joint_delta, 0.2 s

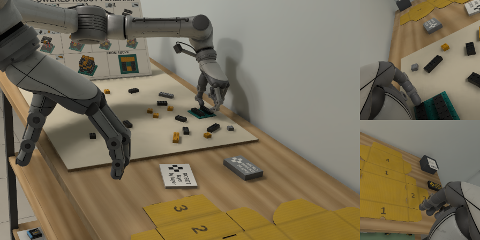R joints 60 110 -47 117 -86 61 -148, 493 -400 280, 0 0 -100, 100 0 0, 104, tips 9 -10 133, 25 112 135, 7 113 135, -11 113 131. L joints 51 54 -31 55 98 -76 -51, 724 464 24, -9 -8 -99, -62 79 -1, 25, tips 15 -21 122, 19 -76 124, 7 -48 68, -11 -47 60. Torso joints 670. Base. Camera 619 -997 598, 2 92 -39, 100 2 8

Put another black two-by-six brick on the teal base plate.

L497500500504499502502501t500501500i500499500m500500500r500500500 B500500500
